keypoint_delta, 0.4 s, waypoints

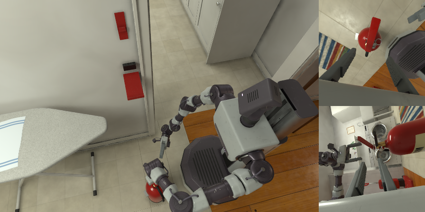R 4 1418 416, -21 -14 -97, -3 99 -14, 31. L -26 1319 247, 0 100 1, 84 0 54, 85. Camera 1863, 0 86 51, 100 0 0

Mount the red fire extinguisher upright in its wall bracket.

R500500500 L499518497493501494508500503
